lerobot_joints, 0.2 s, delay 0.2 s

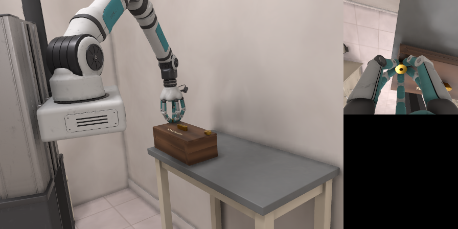R joints -55 48 91 0 42 166, 400 478 116, 0 -1 -100, -36 -93 1, 24, tips 0 -20 146, 20 -6 146, 13 16 146, -11 16 146, -19 -5 146. Torso joints 751. Base. Camera 136 -840 463, 19 95 -24, 97 -21 -8
{"j1.pos": -54.6, "j2.pos": 47.8, "j3.pos": 90.6, "j4.pos": -0.5, "j5.pos": 41.8, "j6.pos": 166.2, "grip.pos": 15, "thumb_x.pos": 0.0, "thumb_y.pos": -19.6, "thumb_z.pos": 145.6, "index_x.pos": 20.4, "index_y.pos": -6.1, "index_z.pos": 146.2, "middle_x.pos": 12.5, "middle_y.pos": 16.4, "middle_z.pos": 146.3, "ring_x.pos": -11.0, "ring_y.pos": 15.8, "ring_z.pos": 146.0, "little_x.pos": -18.5, "little_y.pos": -5.5, "little_z.pos": 146.5, "t1.pos": 750.6, "forward.pos": 0.0, "left.pos": 0.0, "turn_left.pos": 0.0}

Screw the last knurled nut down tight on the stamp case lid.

{"j1.pos": -54.6, "j2.pos": 47.8, "j3.pos": 90.4, "j4.pos": -0.4, "j5.pos": 42.0, "j6.pos": 168.4, "grip.pos": 18, "thumb_x.pos": 0.0, "thumb_y.pos": -24.0, "thumb_z.pos": 145.6, "index_x.pos": 23.9, "index_y.pos": -8.0, "index_z.pos": 145.1, "middle_x.pos": 14.1, "middle_y.pos": 20.1, "middle_z.pos": 145.4, "ring_x.pos": -13.8, "ring_y.pos": 18.4, "ring_z.pos": 145.1, "little_x.pos": -23.3, "little_y.pos": -7.2, "little_z.pos": 145.5, "t1.pos": 750.7, "forward.pos": -0.1, "left.pos": -0.1, "turn_left.pos": 0.0}
